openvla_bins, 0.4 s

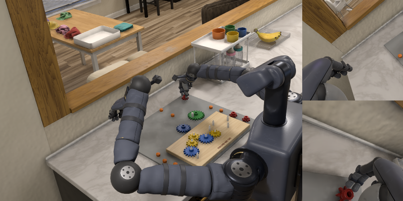R 189 -34 2083, 9 85 52, -33 -47 82, 22, tips 15 27 124, 24 64 125, 7 64 125, -10 40 66, -21 39 60. L -83 79 1406, 9 85 52, 72 31 -63, 96, tips 15 12 123, 21 -106 124, 4 -106 125, -13 -107 122, -28 -104 102. Base. Camera 1109, -10 -85 -52

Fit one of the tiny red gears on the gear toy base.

128 130 129 128 128 128 30 128 129 128 128 124 128 128 123 128 128 128 128 128 128 128 128 128 128 128 128 128 255 128 128 128 128 128 128 128 128 128 128 128 128 128 128 128 128 128 128
